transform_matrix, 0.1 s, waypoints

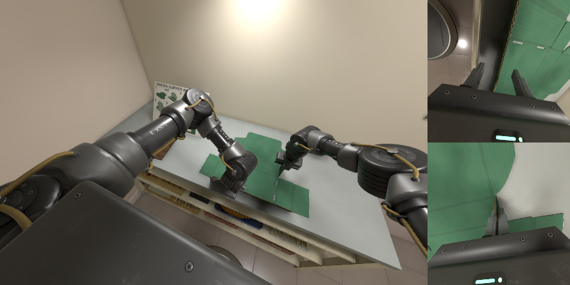R 659 -130 904, 18 0 -98, 0 -100 0, 2. L 441 70 916, 33 0 -94, 94 0 33, 60. Base. Camera 122 33 1572, 61 28 -74, 42 -91 0
right matrix: 0.984 -0.001 0.175 0.659 -0.001 -1.000 -0.001 -0.130 0.175 0.001 -0.984 0.904; gripper: 0.002
left matrix: -0.004 0.944 0.330 0.441 1.000 0.004 0.000 0.070 -0.001 0.330 -0.944 0.916; gripper: 0.060
base: 0.000 0.000 0.000

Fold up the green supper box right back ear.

right matrix: 0.959 -0.001 0.283 0.654 0.000 -1.000 -0.002 -0.130 0.283 0.002 -0.959 0.906; gripper: 0.000
left matrix: 0.167 0.923 0.347 0.436 0.986 -0.161 -0.048 0.076 0.012 0.350 -0.937 0.948
base: 0.000 0.000 -0.001
